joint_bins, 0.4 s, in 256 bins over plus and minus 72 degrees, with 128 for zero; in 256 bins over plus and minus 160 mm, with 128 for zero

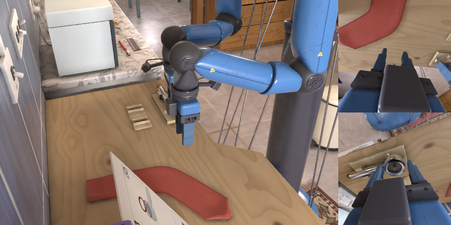R joints -35 -11 115 -1 -104 -141, 325 -70 57, 0 0 -100, 8 100 0, 69. L joints -7 -11 122 1 -110 7, 367 163 100, 0 0 -100, 0 -100 0, 43. Torso joints 740. Base. Camera 586 830 636, -22 -81 -55, -96 27 -2

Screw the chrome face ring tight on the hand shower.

128 128 128 128 128 106 186 128 128 128 128 128 128 118 128 128 128 128
